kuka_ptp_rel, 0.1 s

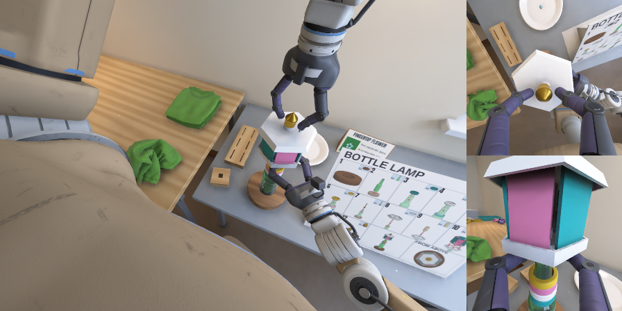R joints 39 16 -91 96 25 -7 127, 377 129 254, 48 88 2, 88 -48 0, 29, tips 0 -23 145, 0 23 146. L joints 138 9 -121 98 -61 42 -95, 381 137 385, 0 0 -100, -4 -100 0, 35, tips 0 26 146, 0 -25 147. Torso joints 508. Base. Head 40 55. Camera 76 46 666, 44 37 -82, 64 -77 0

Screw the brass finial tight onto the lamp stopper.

R: GRIP(12.3)
R: SET_thumb({thumb_x 0.0, thumb_y 11.9, thumb_z -4.9})
R: SET_index({index_x 0.0, index_y -15.9, index_z -8.9})
L: PTP_REL {A1 -0.05, A2 0.02, A3 -0.13, A4 -0.18, A5 -0.03, A6 0.08, A7 -0.07}
L: GRIP(12.4)
